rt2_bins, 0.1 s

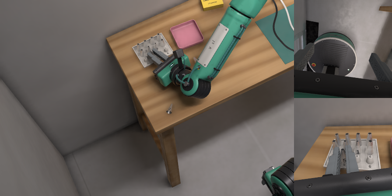R 570 -642 813, 25 -93 -28, -96 -27 1, 11. L 500 -37 929, 0 0 -100, 0 -100 0, 110. Camera 817 134 2186, -11 -42 -90, -90 43 -10

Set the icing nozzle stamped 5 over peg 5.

0 128 128 128 128 128 128 195 128 128 128 128 128 128 0
